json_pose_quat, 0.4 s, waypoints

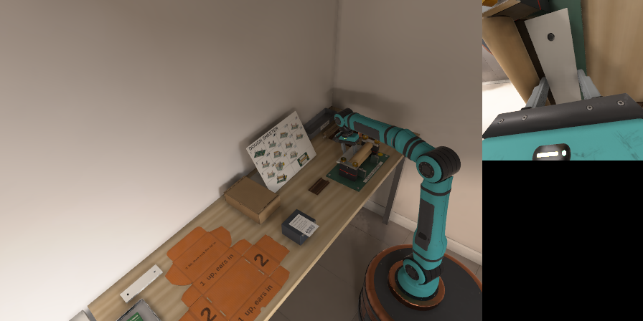R 505 -402 74, -22 8 -97, 92 -32 -23, 55. Base. Camera 347 1048 1269, 39 -66 -64, -90 -41 -13
{"arm": {"position": [0.505, -0.402, 0.074], "rotation": [0.095, -0.809, -0.576, 0.067], "gripper": 0.055}, "base": [0.000, 0.000, 0.000]}

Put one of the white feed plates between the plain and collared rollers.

{"arm": {"position": [0.506, -0.402, 0.075], "rotation": [0.096, -0.810, -0.575, 0.068], "gripper": 0.070}}
